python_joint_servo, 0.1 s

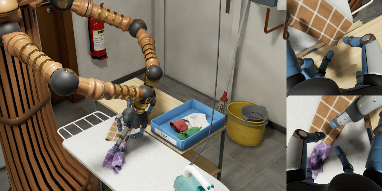R joints 30 82 -116 88 103 -71 59, 602 -101 926, -34 9 -94, 93 -9 -35, 45, tips 0 -50 179, 146 0 157, 0 15 179, -146 0 157. L joints 34 66 -100 92 83 -91 53, 572 91 921, -35 -1 -94, -93 13 34, 45, tips 0 50 179, 139 0 161, 0 -15 179, -140 0 160. Torso joints 484. Base. Camera 1269 -1575 2124, -32 80 -52, 93 36 -2
right.servo_j([0.524, 1.428, -2.023, 1.532, 1.797, -1.231, 1.034])
right.gripper.move(0.045)
right.move_thumb(0.000, -0.050, 0.179)
right.move_index(0.146, 0.000, 0.157)
right.move_middle(0.000, 0.015, 0.179)
right.move_ring(-0.146, 0.000, 0.157)
left.servo_j([0.593, 1.146, -1.751, 1.597, 1.448, -1.580, 0.930])
left.gripper.move(0.045)
left.move_thumb(0.000, 0.050, 0.179)
left.move_index(0.139, 0.000, 0.161)
left.move_middle(0.000, -0.015, 0.179)
left.move_ring(-0.140, 0.000, 0.160)
torso.move(0.484)
base.move(0.000, 0.000, 0.000)

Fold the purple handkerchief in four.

right.servo_j([0.534, 1.474, -2.031, 1.589, 1.772, -1.188, 1.086])
right.move_middle(0.000, 0.014, 0.179)
left.servo_j([0.618, 1.169, -1.743, 1.670, 1.420, -1.571, 0.970])
left.move_thumb(0.000, 0.049, 0.179)
left.move_index(0.140, 0.000, 0.160)
left.move_ring(-0.141, -0.001, 0.159)
